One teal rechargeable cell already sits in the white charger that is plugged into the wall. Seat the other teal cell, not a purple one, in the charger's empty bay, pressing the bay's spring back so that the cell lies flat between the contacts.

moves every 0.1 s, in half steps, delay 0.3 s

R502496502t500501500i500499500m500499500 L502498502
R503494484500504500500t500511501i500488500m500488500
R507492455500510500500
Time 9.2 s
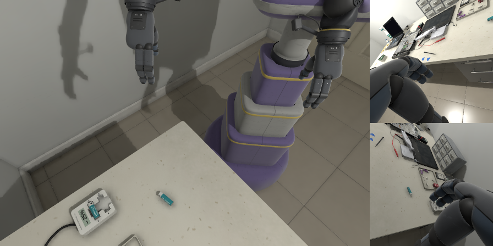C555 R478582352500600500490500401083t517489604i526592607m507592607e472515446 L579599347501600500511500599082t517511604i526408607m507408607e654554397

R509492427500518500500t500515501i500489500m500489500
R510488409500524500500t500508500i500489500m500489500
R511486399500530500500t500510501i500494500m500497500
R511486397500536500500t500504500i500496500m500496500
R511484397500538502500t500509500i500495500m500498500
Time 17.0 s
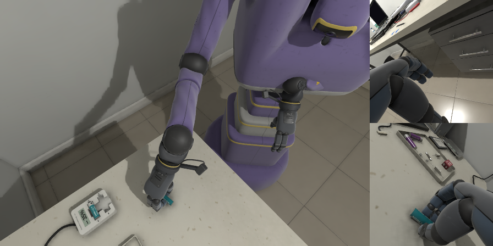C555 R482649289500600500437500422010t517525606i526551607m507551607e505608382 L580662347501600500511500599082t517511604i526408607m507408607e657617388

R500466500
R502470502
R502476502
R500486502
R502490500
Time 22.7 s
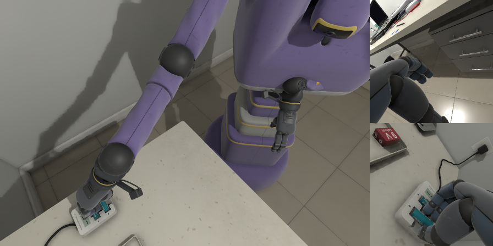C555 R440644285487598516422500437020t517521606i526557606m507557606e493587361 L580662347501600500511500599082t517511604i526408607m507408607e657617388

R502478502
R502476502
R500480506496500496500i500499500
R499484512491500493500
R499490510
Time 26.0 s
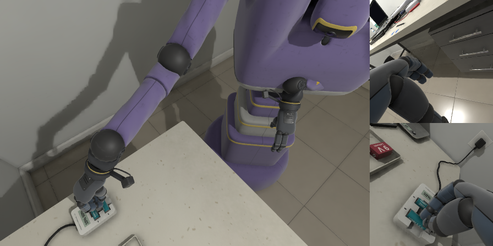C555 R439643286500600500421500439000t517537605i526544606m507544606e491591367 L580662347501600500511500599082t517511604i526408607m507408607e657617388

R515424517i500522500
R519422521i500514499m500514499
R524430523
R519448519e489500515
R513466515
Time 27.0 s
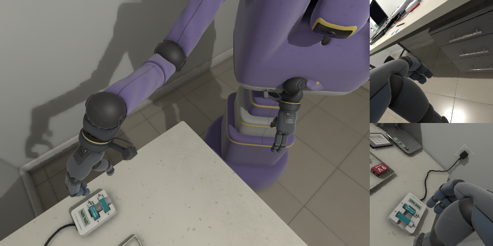C555 R445619292500600500421500439050t517508606i526573606m507573606e488594375 L579662347501600500511500599082t517511604i526408607m507408607e657617388

hold
hold
hold
hold
hold
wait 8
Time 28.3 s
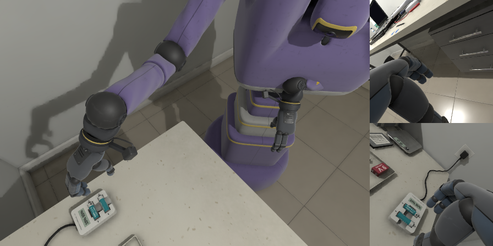C555 R445619292500600500421500439050t517508606i526573606m507573606e488594375 L579662347501600500511500599082t517511604i526408607m507408607e657617388

done
